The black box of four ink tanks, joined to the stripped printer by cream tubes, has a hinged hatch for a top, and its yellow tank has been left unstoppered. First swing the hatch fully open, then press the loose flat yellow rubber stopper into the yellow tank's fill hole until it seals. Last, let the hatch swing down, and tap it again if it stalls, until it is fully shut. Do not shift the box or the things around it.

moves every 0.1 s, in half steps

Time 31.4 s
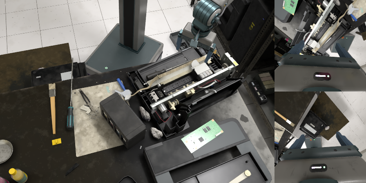C559 R348709449500600500413500549110e390685523 L561707415500600500413500549110e621626479

R499498504 L503496506
L501496506498500500500
L498500500494500501500
R500498502 L491504493488498501500
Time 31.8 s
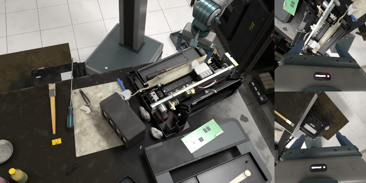C559 R348709449500600500413500549110e390685523 L561708415500600499413501549110e621626479

L482508482482496502500
L472510471476494501500
L463510464470494502500
L459506461470492504500
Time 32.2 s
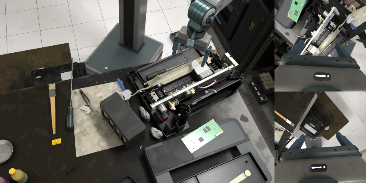C559 R348709449500600500413500549110e390685523 L557710411499599488412505547110e620642482

L459502465472492503500
L467498476480494502500
L478496489486496502500
hold
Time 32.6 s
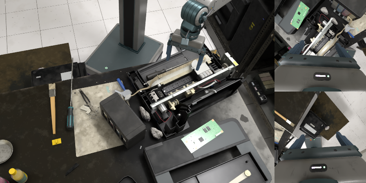C559 R348709448500600500413500549110e390685523 L551710406498597475410509543110e616655484

hold
hold
hold
L500496502
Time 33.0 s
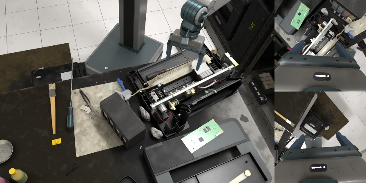C559 R348709449500600500413500549110e390685523 L551710406498597474410509542110e616655484

L492494501498498500500
L475486497492490501500
L455478492486480500500
L434468486480472500500
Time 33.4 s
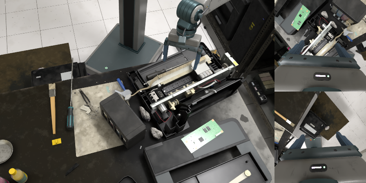C559 R348709449500600500413500549110e390685523 L547708404500595470407511536110e614661484

L421462482476466501497
L413458481474462501500
L409458479474460501500
L407458479476458501500
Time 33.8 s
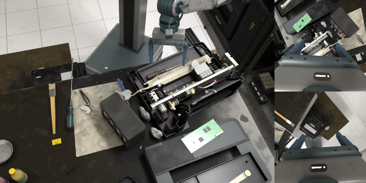C559 R348709448500600500413500549110e390685523 L535703401505591459403514518110e594685482

L405458482478456501500
L403458482480456500500
L401456482480456502500
L399454482482456502500
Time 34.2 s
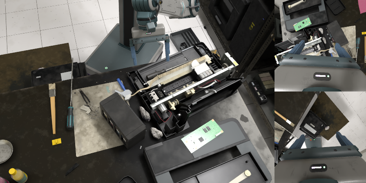C559 R348709449500600500413500549110e390685523 L518696397517585451401513489107e560703479

L397454483482456502500
L391452481484456500500
L387452480484456500500
L381448481484456500500
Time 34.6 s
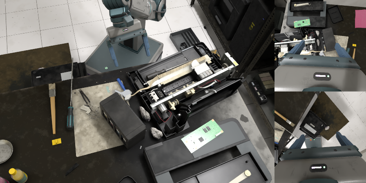C559 R348709449500600500413500549110e390685523 L500689393528581449407510464107e525706478

L378448479484456500500
L376446479484458500500
L376446479482460498500
L376446477480464499500
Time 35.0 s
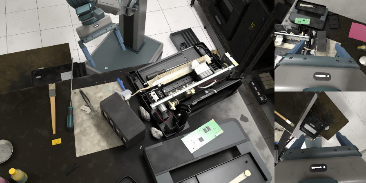C559 R348709449500600500413500549110e390685523 L480681389541577451419506442107e495697478

L383448480479468497500
L399454482482474498500
L422464488486480498500
L455478492
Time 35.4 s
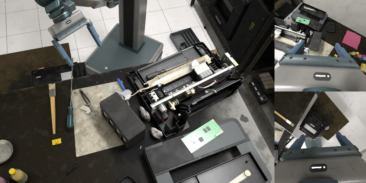C559 R348709449500600500413500549110e390685523 L463675386549571450428501430107e478686478

hold
hold
hold
hold
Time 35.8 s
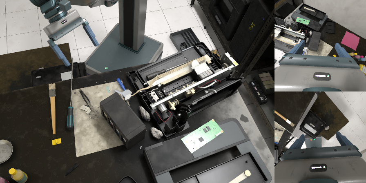C559 R348709449500600500413500549110e390685523 L462674386550571450429501429107e476684477

hold
hold
L502496504
hold
L504496503
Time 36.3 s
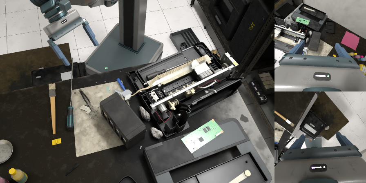C559 R348709449500600500413500549110e390685523 L462674386550571450429500430107e476684477

hold
hold
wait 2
R502500502 L502500502
R502508502e498508498 L502508502e500508496
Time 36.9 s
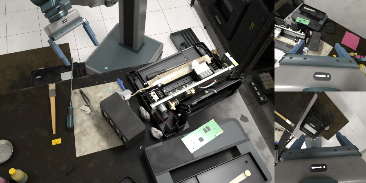C559 R348709449500600500413500549110e390685523 L462674386550571450429501430107e476685477

R502520504e498520498 L502520502e500520496
R502532502e498534496 L502532502e500534496
R500544502e498544496 L502544502e500544496
R500554502e498550498 L502554502e502552498
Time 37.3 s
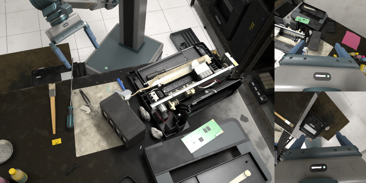C559 R348713449500600500413500549110e390690523 L462678386550571450429500430107e476689477

R500566502e500554500 L502566502e502558500
R502562502e500554500 L502562502e502556500
R502558502e500552498 L502558502e502554498
R502552502e498550496 L502552502e500552496
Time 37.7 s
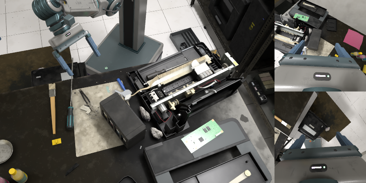C559 R348723449500600500413500549110e390700523 L462688386550571450429501430107e477699478

R502552502e498552496 L502554502e500552496
R502554502e498552496 L502556502e500554496
R502552502e498552496 L502554502e500554496
R502552502e498552496 L502554502e500554496
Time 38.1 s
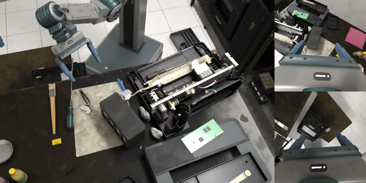C559 R348734449500600500413500549110e390709523 L462699386550571450429501430107e477708478

R502550502e498552496 L502550502e500552496
R502552502e498552496 L502552502e500552496
R502550502e498552496 L500550502e500552496
R502552502e498552496 L500554502e500554496
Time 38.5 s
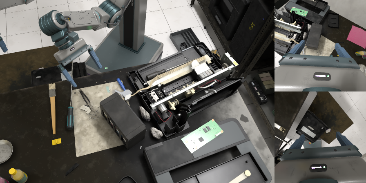C559 R348742449500600500413500549110e390718523 L462708386550571450429501430107e477717478

R502554502e498554496 L500554502e500554498
R502554502e498554498 L502554502e500554498
R502554502e498552498 L502554502e500554498
R502552502e498552498 L502552502e500552498
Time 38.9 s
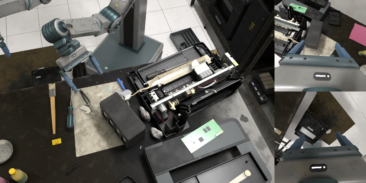C559 R348751449500600500413500549110e390727523 L462716386550571450429501430107e476726478

R500552502e498550498 L502552502e500552498
R500550502e498550496 L502550502e500552496
R500552502e498552496 L502554502e500554498
R502552502e498552496 L502554502e500554496
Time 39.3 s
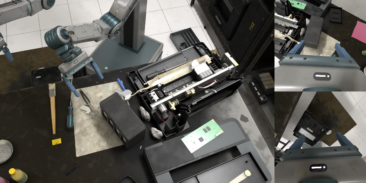C559 R348759449500600500413500549110e390736523 L462724386550571450429501430107e476735478

R502552502e498552496 L502552502e500554496
R502546502e498550496 L502546502e499550494
R502536502e497544494 L502536502e497544492
R502522500e497530494 L502524502e497530494
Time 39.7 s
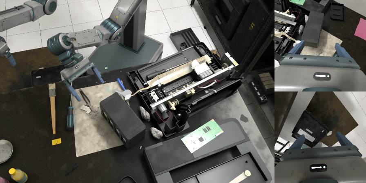C559 R348769449500600500413500549110e390744523 L462734386550571450429501430107e476744478

hold
hold
R502500502
hold
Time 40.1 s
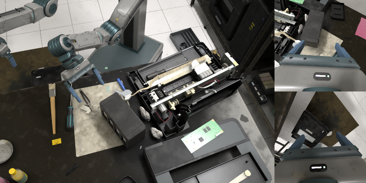C559 R348770449500600500413500549110e390747523 L462735386550571450429500430107e476746477

hold
R500500502
hold
L512502497499494494500
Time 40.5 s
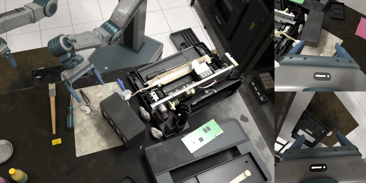C559 R348770449500600500413500549110e390747523 L462736386550571450429501430107e476746477

L527510489500488482500
L542518481501482472500
L551524475502478466500
L557526475501474462500
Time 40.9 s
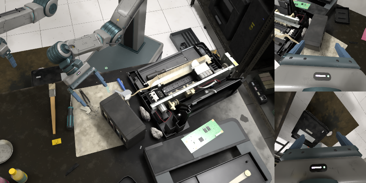C559 R348770449500600500413500549110e390747523 L467738383562564455436509424107e478745475

L557526475501474460500
L557524475501474460500
L555522473501474460500
L555522473503474461500
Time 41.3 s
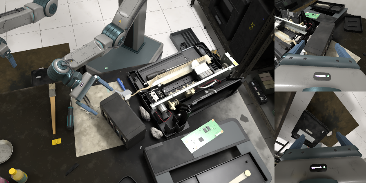C559 R348770449500600500413500549110e390747523 L475742379579550465449521416107e481742469

L553524475503474461500
L550528478502480468500
L540536485500486480500
L531540490499494490500
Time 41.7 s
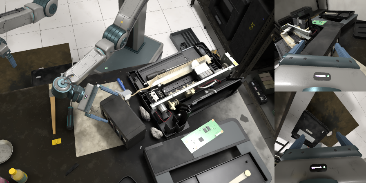C559 R348771449500600500413500549110e390747523 L484748375592532478468532411107e483738463

L520536498
L514528502
L513518506
L513514508
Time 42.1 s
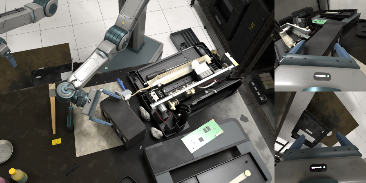C559 R348770449500600500413500549110e390747523 L487753374593530479469532410107e485739463

L509516507500500500492
L505516505500500502500
L502518504499500504500
L502518502497500506500
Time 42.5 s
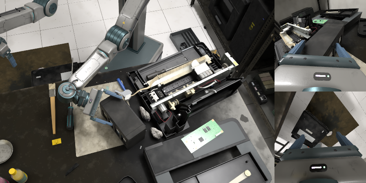C559 R348770449500600500413500549110e390747523 L488754375593529479469533411107e486740463

L502518502493500511500
L502518502490500515491
L502518502488500518500
L504520501486498518500
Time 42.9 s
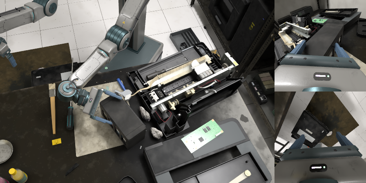C559 R348770449500600500413500549110e390747523 L488754375592532478468531411100e486740463

L504520501484498520492
L504520501480498521500
L504522501478498521500
L504526501482498520500
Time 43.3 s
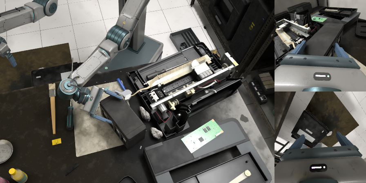C559 R348770450500600500413500549110e390747523 L488753375590536476466526409098e487742464

L504528500482498520500
hold
L504530500486496516504
hold
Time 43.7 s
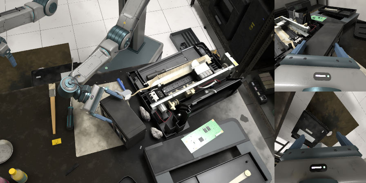C559 R348770450500600500413500549110e390747523 L488752375589538475465522409097e487742464

hold
hold
hold
hold
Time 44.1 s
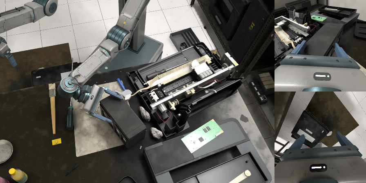C559 R348770450500600500413500549110e390747523 L488752375589539476465522409097e487742464

hold
L502524498
L500516496488498514500
L500504496
L502494498
